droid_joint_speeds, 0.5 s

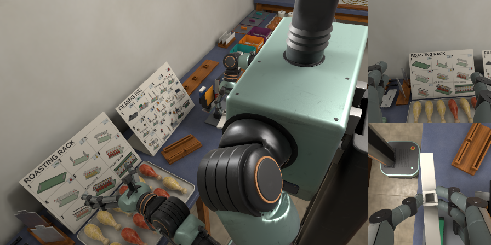R joints -8 46 93 70 -86 -4, 374 -384 169, -4 41 -91, 100 7 -1, 16, tips 0 -16 144, 12 17 146, -12 17 146. L joints -36 10 139 0 -23 92, 452 237 383, 98 -7 -18, -10 -99 -11, 126, tips 0 75 145, 12 -74 147, -12 -74 147. Torso joints 930. Base. Camera -2 448 1000, 43 -58 -69, -85 -51 -11

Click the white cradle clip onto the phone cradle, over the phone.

[0.04, 0.60, -0.23, 0.63, 0.10, -0.09, 1.00, 0.000, 0.000, 0.000, 0.000, 0.000, 0.000, 0.000, 0.000, 0.000, 0.00, 0.00, 0.00, 0.00, 0.00, 0.00, 0.00, 0.000, 0.000, 0.000, 0.000, 0.000, 0.000, 0.000, 0.000, 0.000, 0.000, 0.000, 0.000, 0.000]
